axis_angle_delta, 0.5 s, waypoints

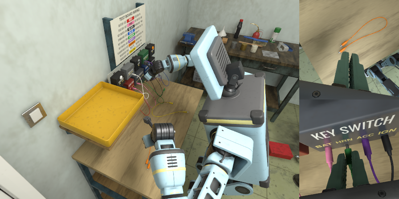R 708 -249 173, 63 2 -78, 3 -100 0, 10. L 352 299 276, 34 -28 -90, -64 -77 0, 4. Base. Camera 143 738 981, 34 -67 -66, -89 -46 1

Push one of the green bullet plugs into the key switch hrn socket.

right position: 2.1 0.1 0.0; rotation: 0.10 -0.99 0.02 2.1; gripper: 0.0
left position: 0.0 0.0 0.0; gripper: 0.7
base: 0.0 0.0 0.0
